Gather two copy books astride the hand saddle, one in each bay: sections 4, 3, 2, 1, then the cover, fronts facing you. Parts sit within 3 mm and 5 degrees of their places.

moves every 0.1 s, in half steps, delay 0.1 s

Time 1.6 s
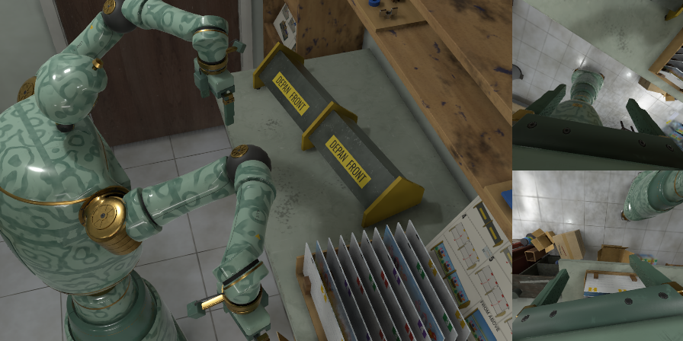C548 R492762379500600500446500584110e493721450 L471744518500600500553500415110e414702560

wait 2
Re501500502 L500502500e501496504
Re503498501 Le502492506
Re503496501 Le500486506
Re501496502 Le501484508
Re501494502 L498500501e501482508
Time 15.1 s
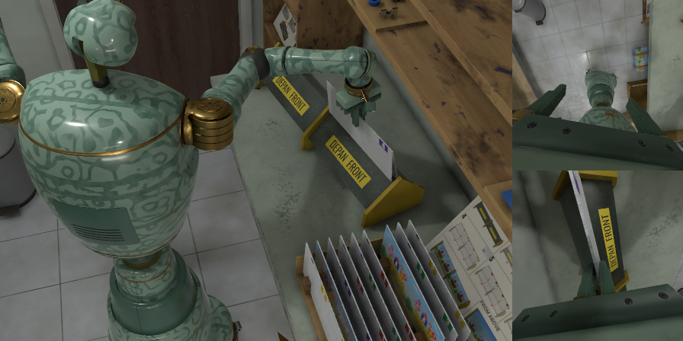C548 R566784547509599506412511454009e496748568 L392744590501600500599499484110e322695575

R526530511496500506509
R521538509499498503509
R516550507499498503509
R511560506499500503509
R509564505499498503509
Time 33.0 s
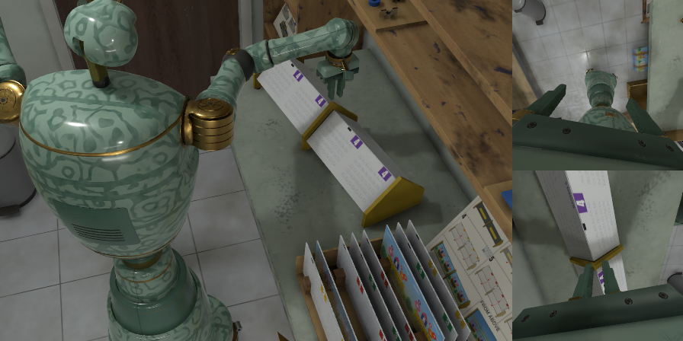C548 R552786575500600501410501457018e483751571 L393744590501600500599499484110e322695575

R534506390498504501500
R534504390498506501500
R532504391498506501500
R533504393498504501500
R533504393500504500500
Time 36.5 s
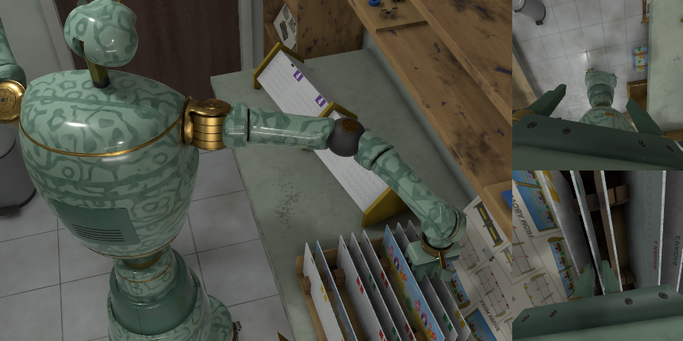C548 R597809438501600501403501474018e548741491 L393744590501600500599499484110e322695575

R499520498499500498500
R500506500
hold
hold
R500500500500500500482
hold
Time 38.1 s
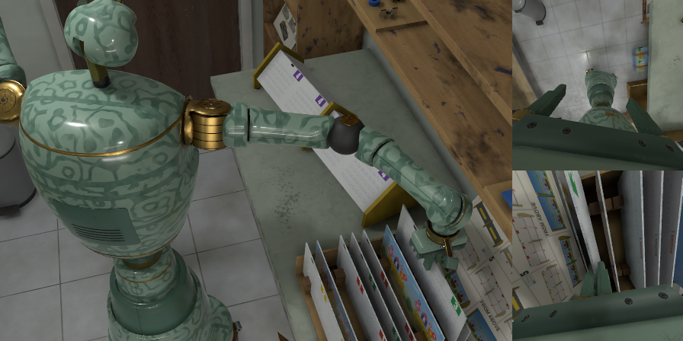C548 R597792438502600500403502474002e548739491 L393744590500600500599500484110e322695575

R496396517501500497500
R493416548501498497500
R490444579503496497500
R489474599504494494500e496506589
R488492606504494494500e489492608
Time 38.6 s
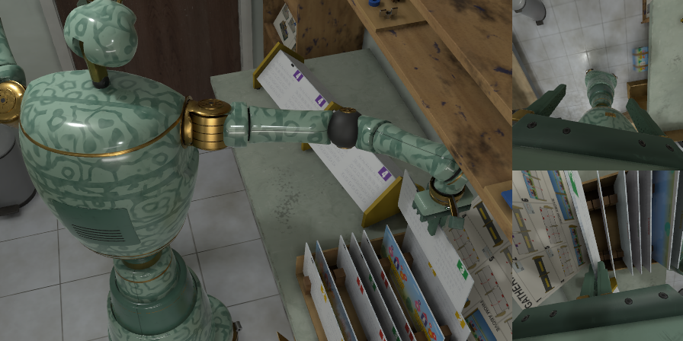C548 R596769447504600501404504473002e548738497 L393744589500600500599500484110e322695575

R487500608502492495500e481490611
R487500608502492495500
R487500608504494494500e467500597
R487500610504494494500e463492592
R487502610502494495500
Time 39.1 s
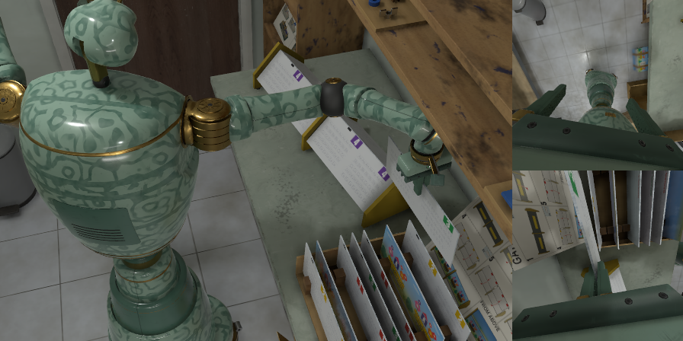C548 R592768476511599504406512467002e543738525 L393744590500600500599500484110e322695575

R487502610502492495500
R487500608502492495500
R487500608504494494500
R489502608504494494500e449506561
R489502608504492494500
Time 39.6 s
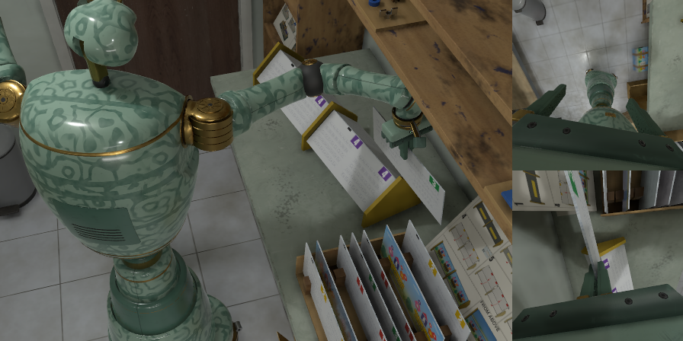C548 R589769505516598507410518461002e530741545 L393744590500600500599500484110e322695575

R489500608502492495500
R489500603502494493500
R491500585502494495500
R493500563503496497500
R495498532503498497500
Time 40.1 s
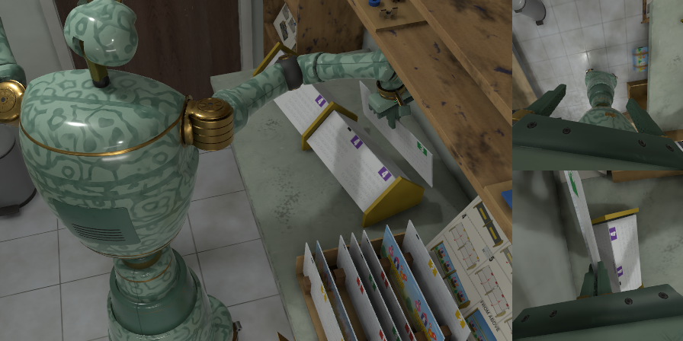C548 R586770532521597510413523456002e517746557 L393744590500600500599500484110e322695575

hold
R500498500
hold
R499500503500500500509
R489500515
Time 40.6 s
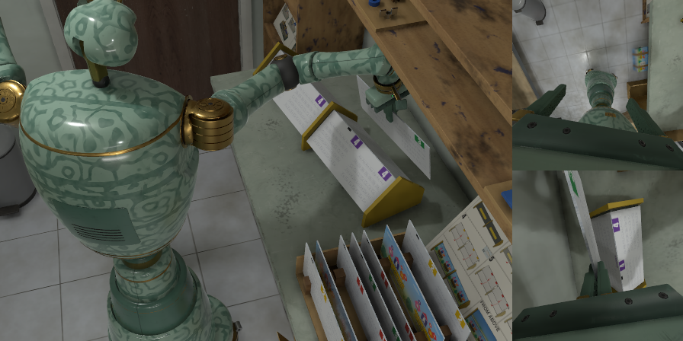C548 R585770536522597511414525456002e515748558 L393744590500600500599500484110e322695575

R476500533501500502500e471496520
R467502552499498503500e458490529
R461504560499498503500e452498530
R468516549
R476528533501500502500
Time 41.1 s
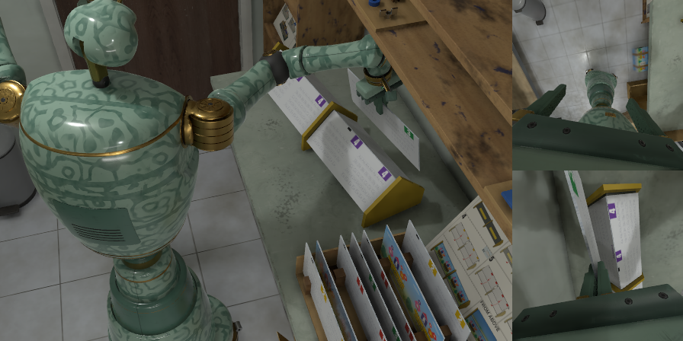C548 R578771546521597511414523455003e506747564 L393744590500600500599500484110e322695575

R484540515500500506500
R487542499497500508500
R484534491497500508500
R479522489
R473508487499500503500
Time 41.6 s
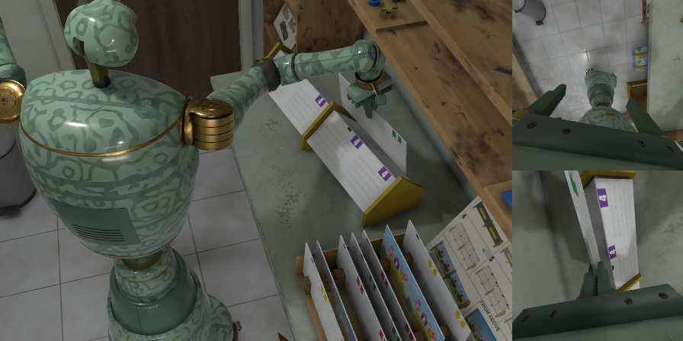C548 R573780550516598509413518455003e502754564 L393744590500600500599500484110e322695575

R468502485
R468504485499500503500
R473506485498500505500
R480510488495500510509
R491514493493498516509
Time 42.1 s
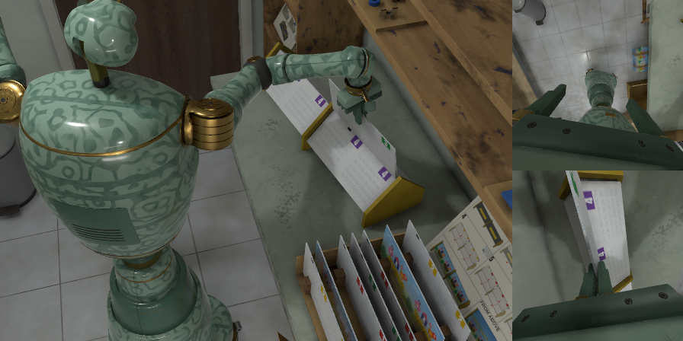C548 R566782547516598509413518455005e496755566 L393744590500600500599500484110e322695575

R504520500489500521509
R518524508487500522509
R526528511491500516509
R526530511496500506509
R521538509499500503509
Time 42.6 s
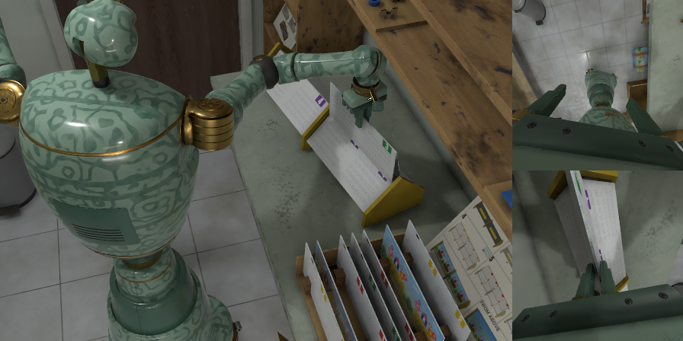C548 R569786548503600503411504454012e501753565 L393744590501600500599499484110e322695575

R516550507499500503509
R513562506500498504509
R510568505500498504509
R506562504499498503509
R503554503500498500509
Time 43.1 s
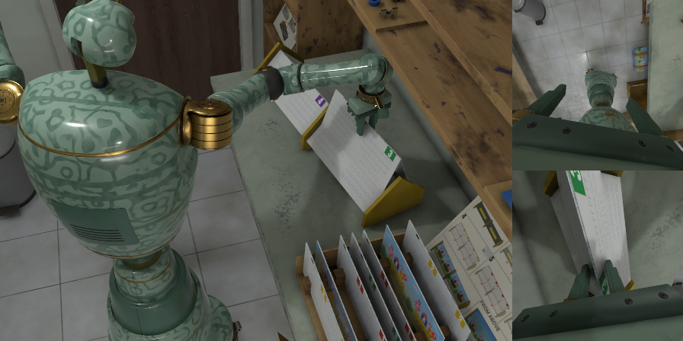C548 R572795549500600501411500454030e504760561 L392744589501600500599499484110e322695575

R503540503500498500509
R503524501500498500509
R503514501500500500509
R502508499500500500509
R500504500500500500509
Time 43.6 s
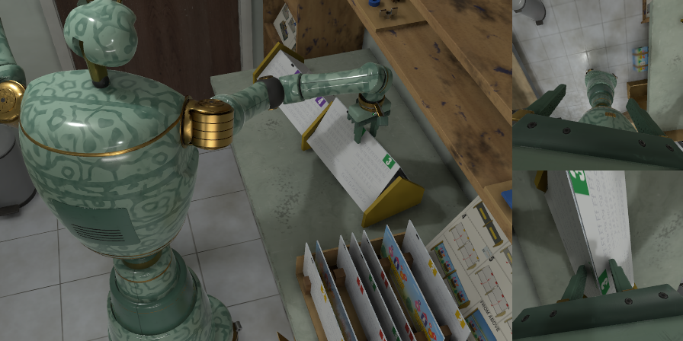C548 R572802550500600501411500454042e504766559 L392744590501600500599499484110e322695575

R500504500500500500540
R500510500500500500540
R501506497500500500538
R501484497
R503456490
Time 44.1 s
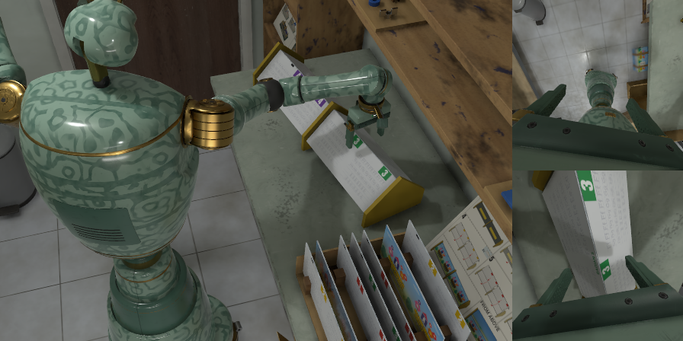C548 R572804549499600501411500454110e504767558 L393744590500600500599500484110e322695575

R512436470
R524430447
R537444425498500501500
R542464415
R537478425
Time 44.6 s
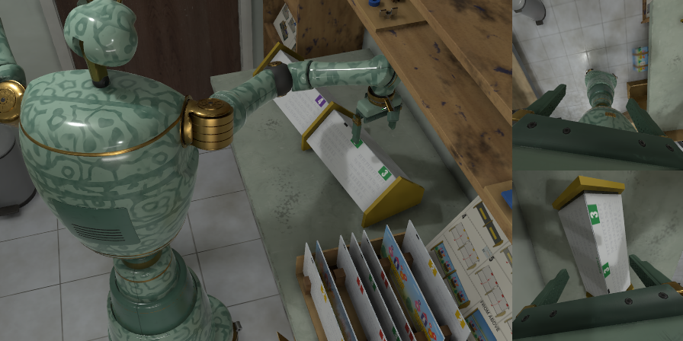C548 R577789540500600501411500454110e511753559 L392744590501600500599499484110e322695575

R527484442
R514492469
hold
hold
R500498500
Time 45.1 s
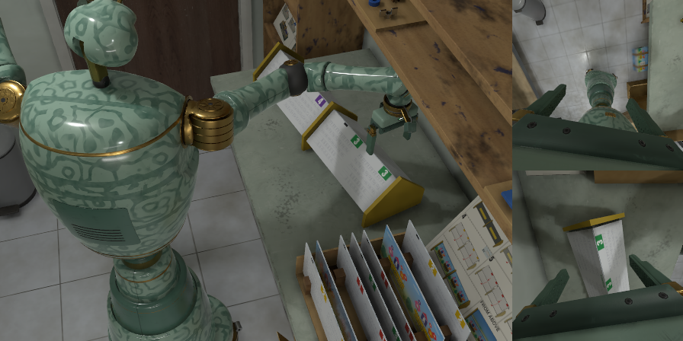C548 R584786527500600500411500454110e520749554 L393744590501600500599499484110e322695575

R499498496500500500460
R492502475500502500460
R485504450503504501460
R477506425503506501460
R472508406503508501460
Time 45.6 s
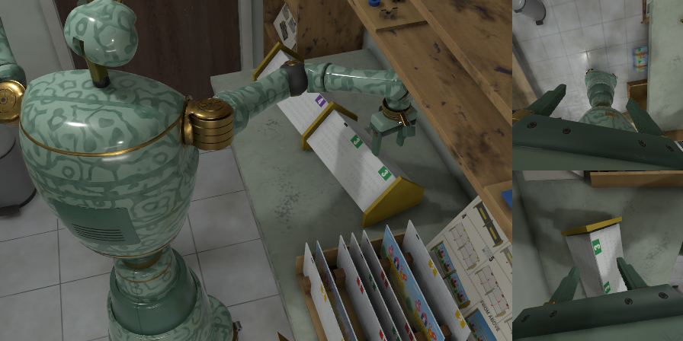C548 R582786523500600501411500455068e520748554 L393744590500600500599500484110e322695575

R469508398503508501480e527496475
R468508397503508501500
R468510397503508501500
R468510397503508503500
R468508397501508504500
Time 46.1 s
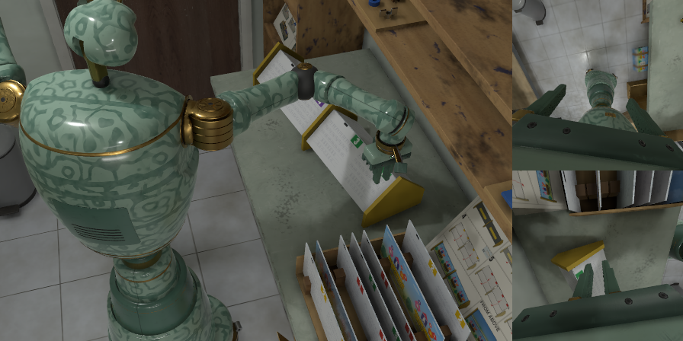C548 R575788496500600504408501461018e528746547 L393744590501600500599500484110e322695575

R468508397501510502500
R468508397503510501500
R468508397503508501500
R468508397503508501500e538494423
R470508402503508501500e532498423
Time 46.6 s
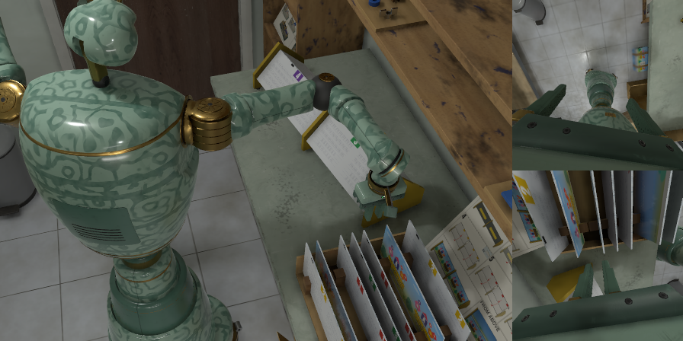C548 R567790468499600507405501469018e540742530 L393744590501600500599499484110e322695575

R473506416500506500500
R481504436500504500500
R491502465500504500500
hold
hold
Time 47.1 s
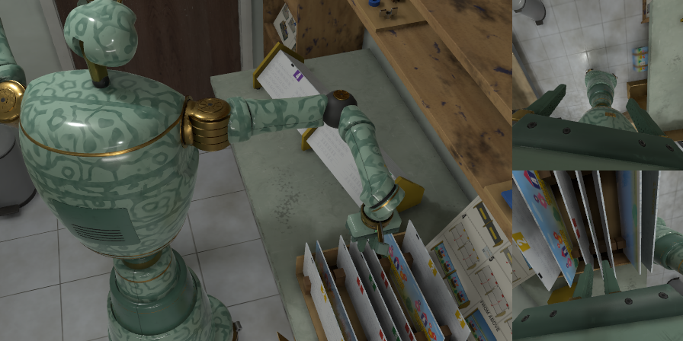C548 R562792449499600509403501474018e546741514 L393744589501600500599499484110e322695575

hold
R505512479
R510526455
R516536438
R520544430499500498500
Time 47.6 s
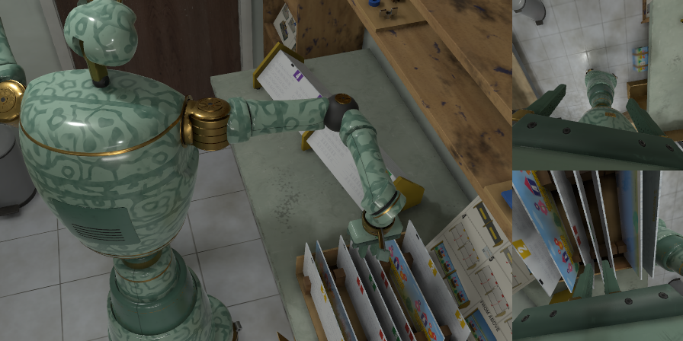C548 R563794445499600509403501475018e547741510 L393744590501600500599499484110e322695575

R519552433
R517558444
R510554466
R505546485
R503530497
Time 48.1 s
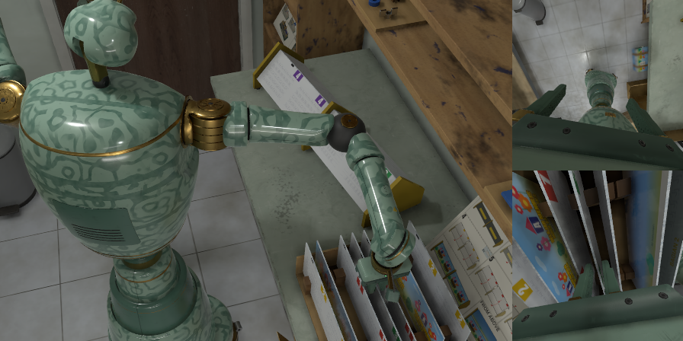C548 R567808430499600510403501475018e548740493 L393744589501600500599499484110e322695575

R502512499
R500504500499498498500
hold
hold
R500498500500500500482
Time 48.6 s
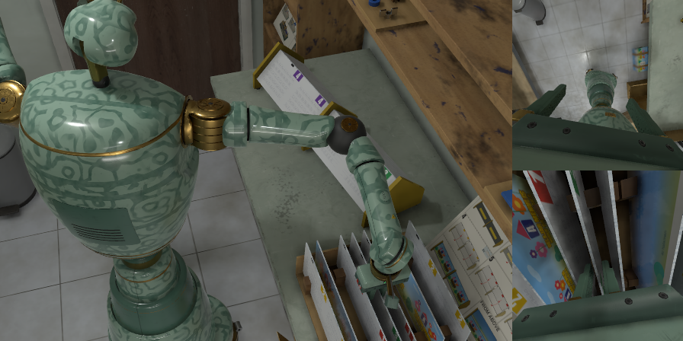C548 R567812429500600509403502474018e548740491 L393744590501600500599500484110e322695575

hold
hold
hold
R500494500
R499472498
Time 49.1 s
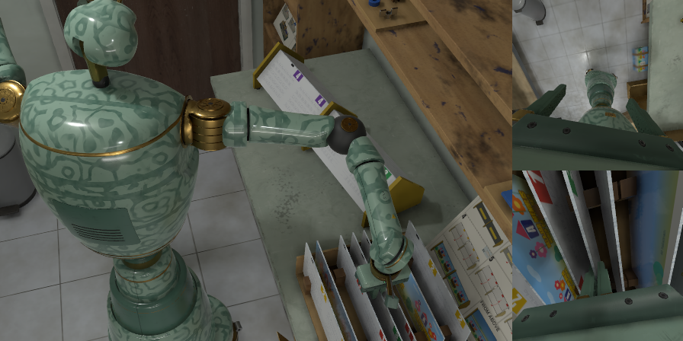C548 R567812429499600509403502474002e548740492 L393744590501600500599500484110e322695575

R499444498499500498500
R500416500
R498396501
R497384499
R496386501
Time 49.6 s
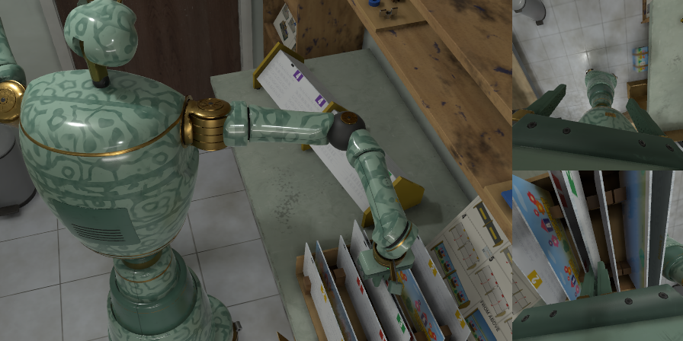C548 R567796429500600508403502474002e548739494 L393744590500600500599500484110e322695575

R496390512
R495398530
R491428564504498499500
R487458593504496499500e496472583
R487482610504496499500e487466608
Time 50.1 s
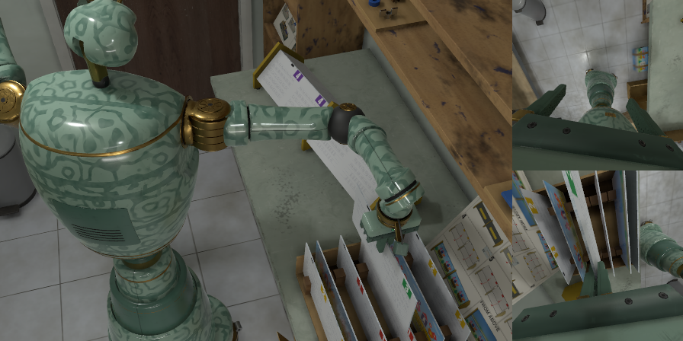C548 R566769436501600508404503473002e548736499 L393744589500600500599500484110e322695575

R487492615503496497500e477476612
R487498615503496497500
R485502615504496499500e461494608
R485502615504496499500e451486605
R487500615503496497500
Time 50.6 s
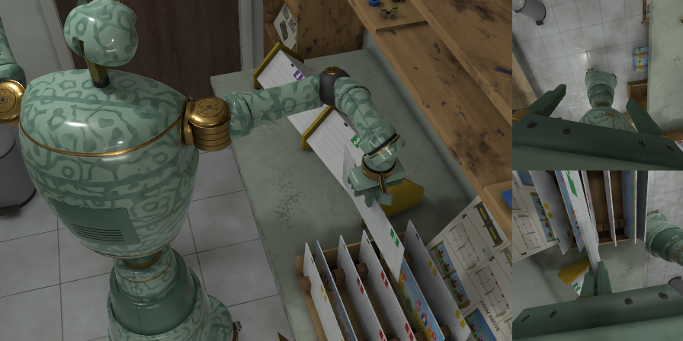C548 R563767466504599510405507470002e542731527 L393744590500600500599500484110e322695575

R487500615501496497500
R487500615501496497500
R486500613503496497500e426500580
R487500615503494497500
R488500617503494497500e414506570
